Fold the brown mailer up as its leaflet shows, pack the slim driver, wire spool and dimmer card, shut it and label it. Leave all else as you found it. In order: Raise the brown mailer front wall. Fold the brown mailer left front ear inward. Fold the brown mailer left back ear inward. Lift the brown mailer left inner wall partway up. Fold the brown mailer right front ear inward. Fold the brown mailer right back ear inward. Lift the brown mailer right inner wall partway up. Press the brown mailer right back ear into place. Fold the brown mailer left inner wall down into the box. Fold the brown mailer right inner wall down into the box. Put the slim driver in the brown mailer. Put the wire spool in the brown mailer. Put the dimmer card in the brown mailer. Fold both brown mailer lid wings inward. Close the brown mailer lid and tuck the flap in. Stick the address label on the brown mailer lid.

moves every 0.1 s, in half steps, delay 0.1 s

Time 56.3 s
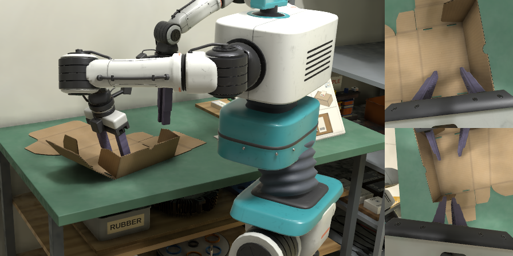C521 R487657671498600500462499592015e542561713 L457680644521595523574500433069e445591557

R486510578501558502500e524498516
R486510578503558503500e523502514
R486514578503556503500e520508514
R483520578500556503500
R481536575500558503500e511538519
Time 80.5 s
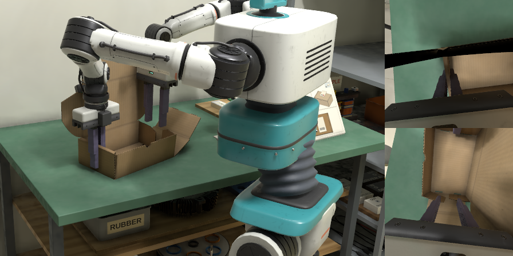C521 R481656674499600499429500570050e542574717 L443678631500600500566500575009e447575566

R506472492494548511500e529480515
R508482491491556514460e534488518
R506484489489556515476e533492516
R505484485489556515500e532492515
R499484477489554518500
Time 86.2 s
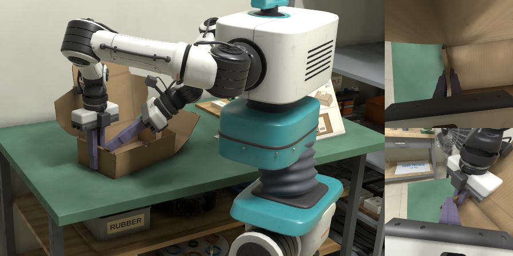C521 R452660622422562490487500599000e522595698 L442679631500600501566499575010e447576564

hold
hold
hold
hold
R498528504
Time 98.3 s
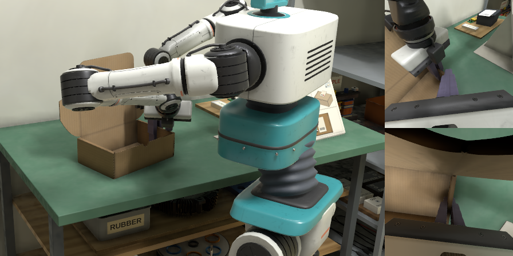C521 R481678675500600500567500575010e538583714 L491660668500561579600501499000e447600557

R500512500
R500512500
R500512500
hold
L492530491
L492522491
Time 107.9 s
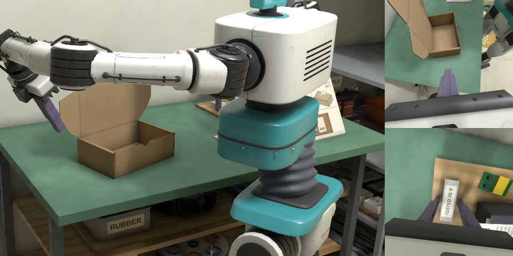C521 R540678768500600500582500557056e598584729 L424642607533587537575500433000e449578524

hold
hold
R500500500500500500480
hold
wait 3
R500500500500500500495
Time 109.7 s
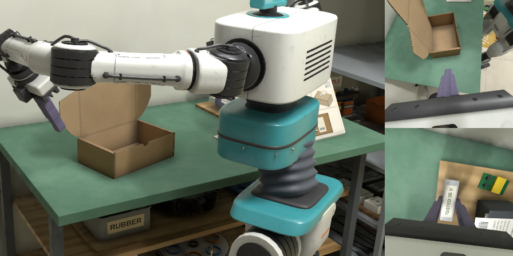C521 R534669765500600500582500557039e595581730 L424642607533587537575500433000e449578524

R416464398496494495500e450478504
R429472382496494495500e456480501
R442478373496494498500e460482500
R457480365496494498500e465486499
R469482360496494498500e466486498
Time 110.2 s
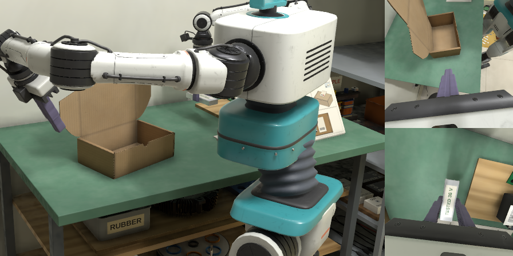C521 R514660734504600498579498561039e584575730 L424642607533587537575500433000e449578525

R476484359496494498500e462482496
R483482358496494498500
R487482357497492500500
R486482359498492501500
R479480360497492503500e419478477
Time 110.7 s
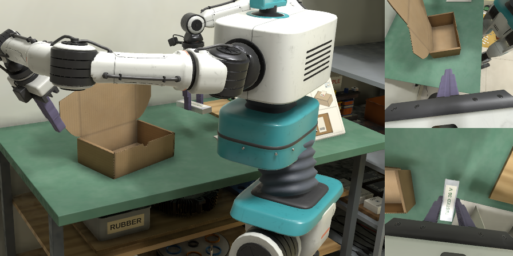C521 R509655695505600497575498566039e570571728 L424642607533587537575500433000e449578525

R459482368497490503500e400472465
R433484381501490504500e386474451
R406490410502490506500
R380502451502490506500
R379518486501494507500
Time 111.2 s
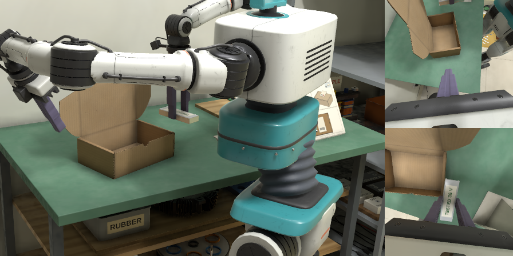C521 R492652665503600499568498573039e540567714 L424642607533587537575500433000e449578524

R400534507500496506500
R434532512
R471518509501498504500
hold
hold
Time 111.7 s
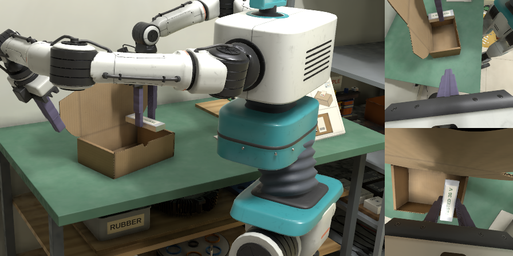C521 R474658665500600500566500575039e532572709 L424642607533587537575500433000e449578524

hold
hold
R498528501e495508497
R498556501e490520495
R498566501500502500500
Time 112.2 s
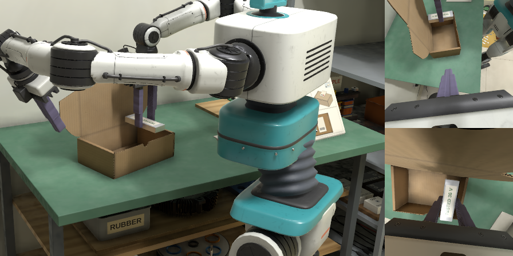C521 R473662666500600500566500575039e531574708 L424642607533587537575500433000e449578524

R497562500
R497554500
R497544503500500500500
R497534503
R497528503
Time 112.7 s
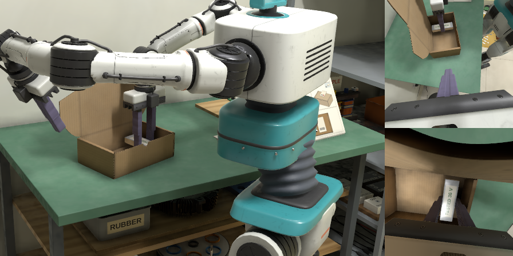C521 R473677666500600500567500574039e529583707 L424642607533587537575500433000e449578524

R498516501
hold
hold
R500500500500500500510
R500492500500500500509
R500458500
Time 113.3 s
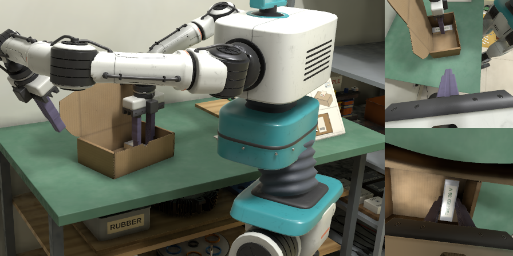C521 R472680666500600500567500575039e529584707 L424642607533587537575500433000e449578524

R500422500e512450508
R500406500
R507408505
R539420527502504499500
R576436553504506502500
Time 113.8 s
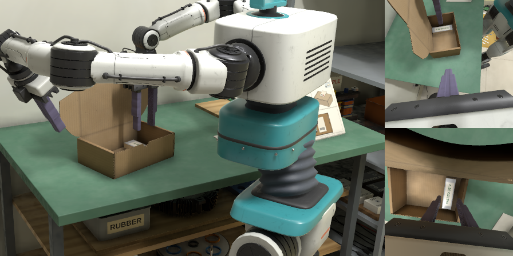C521 R476657669500600501567500574048e535571711 L424642607534587537575500433000e449578524

R593452576505508503500e605462563
R596466592505510503500e618474559
R594476601504512502500e625490553
R590484610506512500500e627504543
R584488615507512502500e627512530
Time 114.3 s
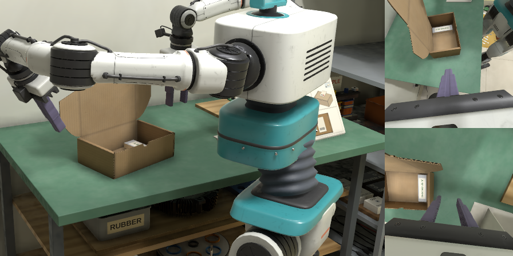C521 R501647694496600505574500567048e568566726 L424642607533587537575500433000e449578524

R577490619507512502500e619520518
R572492623506512500500e614528509
R571496627507514502500e606532500
R568500627507514502500e593532494
R566502628507514502500e580530489
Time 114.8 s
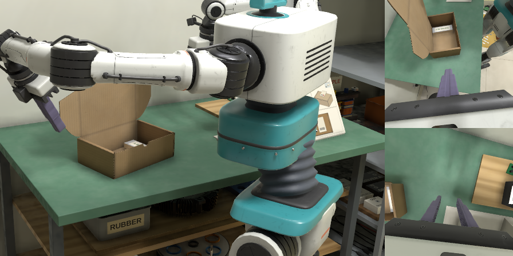C521 R520645727493599511582499558048e599573728 L424642607533587537575500433000e449578524

R563504631507516502500
R562506632507516502500
R562508632507516502500
R562510632507518502500
R563512631507518502500
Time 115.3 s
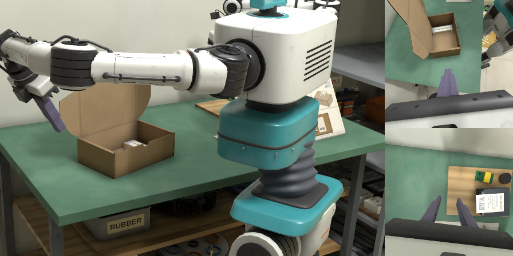C521 R537646762492598516589500545048e612580725 L424642607533587537575500433000e449578524

R565514629508518501500
R569518628508518501500
R572520625507520502500
R580526619507520502500e484494503
R584530612507520502500
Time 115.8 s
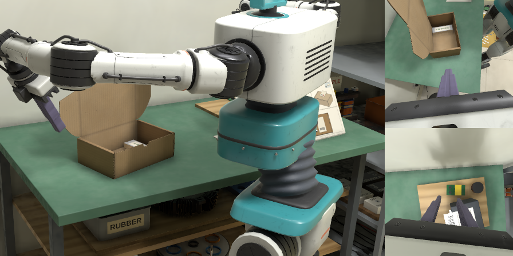C521 R556652795493597521596500529048e611581726 L424642607533587537575500434000e449578524

R591536601508520501500
R592546584507518499500
R577554558506514500500
R554556535506508500500
R530536519504504499500
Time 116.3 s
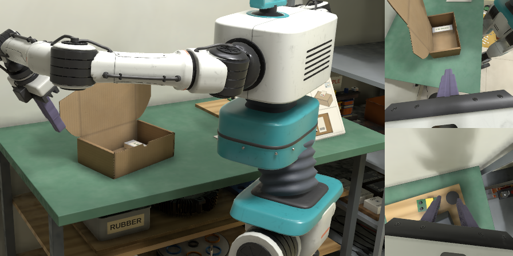C521 R576664814495596526599501515048e605584728 L424642607533587537575500433000e449578524

hold
R501500502
hold
hold
hold
R500520500500500500521
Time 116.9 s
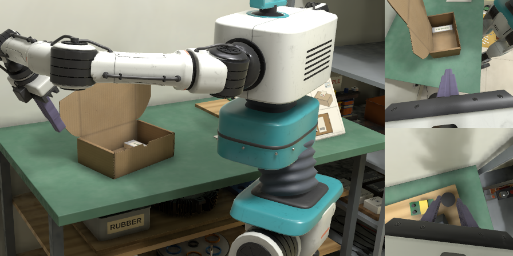C521 R577666815496596527599500515048e605584728 L424642607533587537575500433000e449578524

R497538500
R498542501
R500536500
R500532500
R500528500
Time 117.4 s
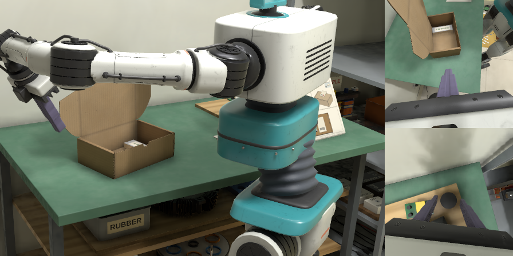C521 R577675815496596527599500515069e601588729 L424642607533587537575500433000e449578524

R500516500
R500506500
hold
hold
R500498500500500500481
hold
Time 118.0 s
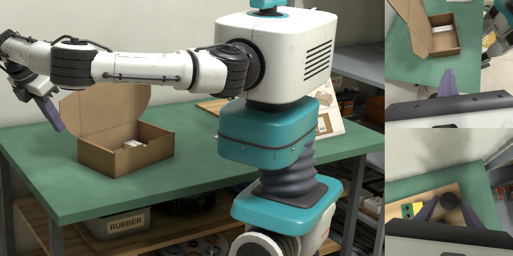C521 R577678815496596527599500515069e600589729 L424642607533587537575500433000e449578524

R500500500
hold
R500500500500500500496
hold
R500500500502500499496
hold
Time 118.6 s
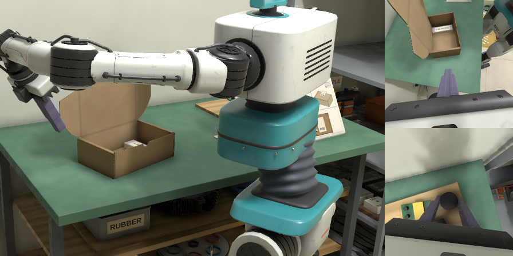C521 R577678815496596527599500515053e601589729 L424642607533587537575500433000e449578524

R500500500500500500500
R500490500
R498474501e504482502
R486442505500498500500
R469414503497494500500
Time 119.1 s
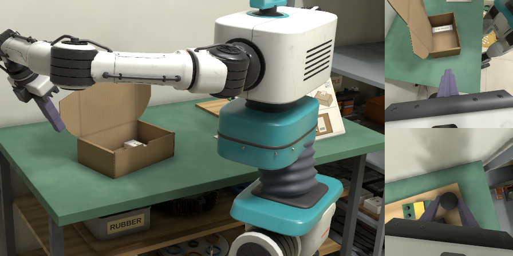C521 R577674815496596527599500515053e601585729 L424642607533587537575500433000e449578524

R439412482496488498500
R414424456496484498500
R406442428496484498500
R409458407496484501500
R414472395496484501500
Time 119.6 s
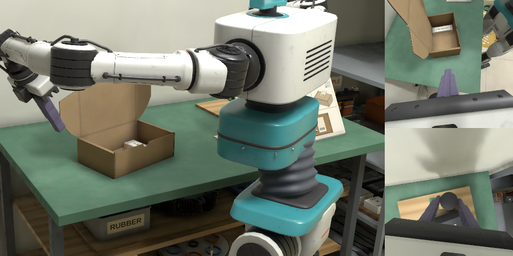C521 R557654804494597524596499527053e606580727 L424642607533587537575500433000e449578524

R418480388496486501500e520494493
R421484385496486501500e510492496
R424488383496486501500e500494500
R427492380496488501500e496496501
R429494379497488500500e483490504
